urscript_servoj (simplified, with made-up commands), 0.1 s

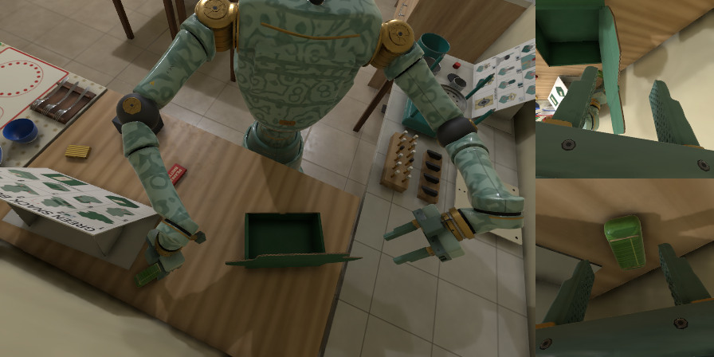R joints 85 37 -94 66 78 -87 120, 649 -378 815, 29 -41 -87, 81 58 -1, 62. L joints 76 43 -46 77 125 -94 -40, 625 216 1019, 24 -66 -71, 96 3 29, 50. Torso joints 278. Base. Camera 746 -153 1587, -45 10 -89, -1 99 12
right: servoj([1.4754, 0.6482, -1.6441, 1.1583, 1.3582, -1.5145, 2.0867])
right: rq_move(112)
left: servoj([1.3263, 0.7440, -0.8083, 1.3474, 2.1900, -1.6462, -0.7060])
left: rq_move(138)
set_torso([0.278])
set_base([0.000, 0.000, 0.0000])

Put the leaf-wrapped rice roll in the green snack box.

right: servoj([1.4199, 0.5980, -1.6303, 0.9846, 1.2979, -1.3671, 1.9519])
right: rq_move(115)
left: servoj([1.3261, 0.7438, -0.8081, 1.3466, 2.1907, -1.6466, -0.7069])
set_base([0.000, 0.000, 0.0001])
